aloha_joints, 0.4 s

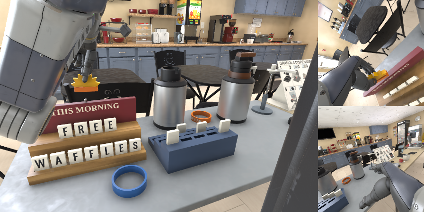R joints 29 -22 46 125 87 -87 -16, 299 -304 1049, 52 62 -58, 85 -45 28, 96, tips 15 -12 123, 21 106 124, 4 106 125, -13 107 122, -28 104 102. L joints 77 37 -60 114 12 -101 15, 405 435 1022, -16 20 -97, -88 -47 5, 7, tips 16 -33 124, 25 -55 126, 7 -57 125, -10 -42 56, -22 -42 51. Torso joints 665. Base. Camera -141 107 1173, 91 14 -39, 16 -99 2
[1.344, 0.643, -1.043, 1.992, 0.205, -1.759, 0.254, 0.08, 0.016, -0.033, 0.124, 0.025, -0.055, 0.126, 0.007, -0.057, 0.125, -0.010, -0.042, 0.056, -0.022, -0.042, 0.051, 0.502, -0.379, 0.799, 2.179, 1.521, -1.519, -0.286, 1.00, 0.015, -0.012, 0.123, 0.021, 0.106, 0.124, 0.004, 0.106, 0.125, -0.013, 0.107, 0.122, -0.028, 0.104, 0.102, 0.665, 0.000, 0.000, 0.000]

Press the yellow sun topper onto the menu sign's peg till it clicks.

[1.378, 0.590, -1.077, 1.956, 0.143, -1.700, 0.251, 0.00, 0.018, -0.046, 0.120, 0.023, -0.048, 0.124, 0.006, -0.052, 0.123, -0.011, -0.042, 0.057, -0.021, -0.041, 0.051, 0.502, -0.380, 0.799, 2.181, 1.521, -1.519, -0.285, 1.00, 0.015, -0.012, 0.123, 0.021, 0.106, 0.124, 0.004, 0.106, 0.125, -0.013, 0.107, 0.122, -0.028, 0.104, 0.102, 0.665, 0.000, 0.000, 0.000]
